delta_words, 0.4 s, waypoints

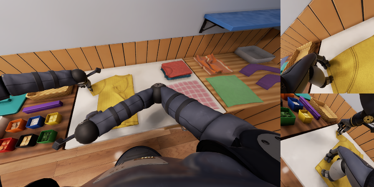R -231 511 166, 1 100 0, -49 0 87, 29, tips 15 25 125, 23 69 125, 7 68 125, -10 40 67, -21 39 60. L -355 509 427, 0 100 0, 64 0 -77, 28, tips 15 -25 125, 24 -68 125, 6 -68 125, -10 -40 66, -21 -39 59. Base. Head -11 53. Camera 1332, 0 80 60, 100 0 0

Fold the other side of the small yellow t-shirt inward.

R left 1 down 6 tipaway 0 close 1t500500500i500500500m500500501r500500500l500500500 L down 6 tipaway 0 close 1t500500500i500500500m500500500r500500500l500500500 B500500500
